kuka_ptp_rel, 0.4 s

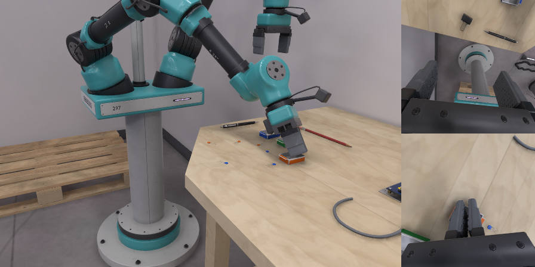R joints -19 69 76 -77 23 47, 844 64 831, 56 8 -82, 51 -81 27, 6. L joints -13 24 112 -25 52 30, 557 225 1028, 0 0 -100, 0 -100 0, 94. Camera 1278 -470 1117, -80 49 -36, 52 86 2

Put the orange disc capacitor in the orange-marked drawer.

R: PTP_REL {A1 0.09, A2 0.14, A3 -0.02, A4 -0.34, A5 -0.08, A6 0.29}
R: GRIP(4.1)
